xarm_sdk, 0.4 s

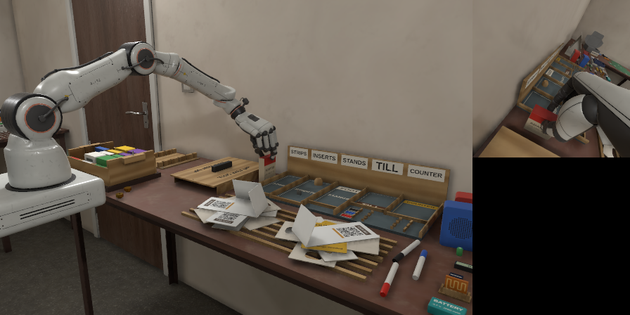R 854 -182 108, 21 -8 -97, 4 -99 9, 11, tips 21 43 177, 22 89 178, 9 61 105, -14 57 94, -30 56 85. Base. Camera -318 -1016 470, 74 63 -25, 64 -76 -2
arm.set_servo_cartesian([853.7, -181.6, 108.5, 174.7, -11.8, 3.6])
arm.set_gripper_position(68)
arm.move_thumb(21.1, 43.1, 176.9)
arm.move_index(21.7, 89.2, 178.5)
arm.move_middle(9.1, 61.4, 105.0)
arm.move_ring(-14.4, 57.3, 93.7)
arm.move_little(-30.1, 55.6, 84.7)
base.move(0.0, 0.0, 0.0)

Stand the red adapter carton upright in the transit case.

arm.set_servo_cartesian([853.8, -181.6, 108.4, 174.7, -11.8, 3.6])
arm.set_gripper_position(0)
arm.move_thumb(22.1, 51.6, 174.2)
arm.move_index(23.0, 80.2, 175.9)
arm.move_middle(9.1, 61.5, 101.0)
arm.move_ring(-14.4, 57.3, 89.6)
arm.move_little(-30.1, 55.6, 81.7)
